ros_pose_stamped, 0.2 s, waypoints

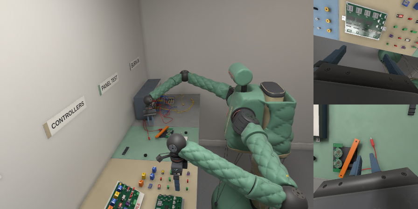R 794 -59 124, -12 38 -92, 96 30 -1, 24. L 456 700 255, 0 0 -100, 0 -100 0, 110. Base. Camera 336 1439 987, 23 -89 -40, -97 -21 -10
right_pose: {position: {x: 0.7941, y: -0.0590, z: 0.1240}, orientation: {x: -0.582, y: -0.788, z: -0.118, w: 0.166}}
right_gripper: {position: 0.0237}
left_pose: {position: {x: 0.4561, y: 0.6998, z: 0.2547}, orientation: {x: -1.000, y: -0.001, z: 0.001, w: 0.000}}
left_gripper: {position: 0.1100}
base: {forward: 0.0000, left: 0.0000, turn_left: 0.000}

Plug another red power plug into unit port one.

right_pose: {position: {x: 0.8076, y: -0.0038, z: 0.0810}, orientation: {x: -0.552, y: -0.806, z: -0.120, w: 0.177}}
left_pose: {position: {x: 0.4554, y: 0.6997, z: 0.2552}, orientation: {x: -1.000, y: 0.000, z: 0.000, w: 0.001}}
